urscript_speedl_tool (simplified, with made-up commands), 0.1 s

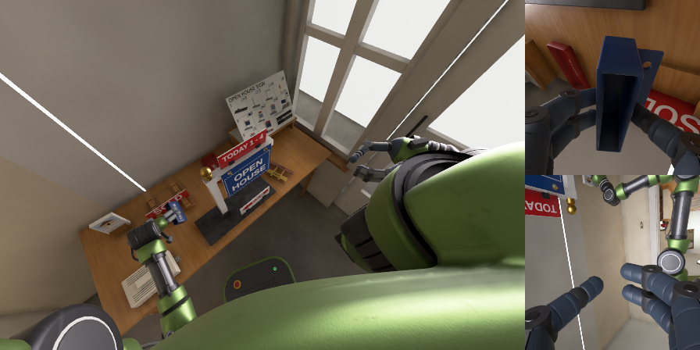R 232 344 244, -97 16 -16, 16 -1 -99, 16, tips 0 -17 145, 12 16 146, -12 16 146. L -408 773 274, 13 67 73, -77 53 -35, 23, tips 0 21 145, 12 -19 146, -12 -19 146. Base. Camera 1620, 0 85 53, 100 0 0

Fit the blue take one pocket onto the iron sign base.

right: speedl(in_tool([0.000, 0.000, 0.000, 0.00, 0.00, 0.00]), a=5)
right: rq_move(222)
right: set_thumb([0.000, 0.000, 0.000])
right: set_index([0.000, 0.000, 0.000])
right: set_middle([0.000, 0.000, 0.000])
left: speedl(in_tool([0.048, -0.050, 0.025, 0.12, 0.36, 0.62]), a=5)
left: rq_move(240)
left: set_thumb([0.000, 0.000, 0.000])
left: set_index([0.000, 0.000, 0.000])
left: set_middle([0.000, 0.000, 0.000])
set_base([0.000, 0.000, 0.00])
